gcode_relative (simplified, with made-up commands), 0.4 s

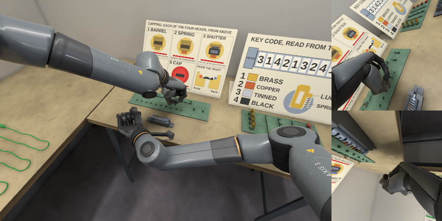R 529 191 918, 81 37 46, 16 61 -78, 0, tips 38 63 102, 25 42 64, 6 40 65, -13 37 59. L 604 16 881, 1 0 -100, -66 75 0, 0, tips 17 -39 108, 24 -50 109, 6 -45 66, -13 -42 59. Base. Head 6 46. Camera 130 8 1322, 69 7 -72, 10 -99 0

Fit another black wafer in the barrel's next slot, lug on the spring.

T2 G91 G1 X-38.4 Y25.5 Z0.5 A-0.2 B0.2 C-26.4 S0.2
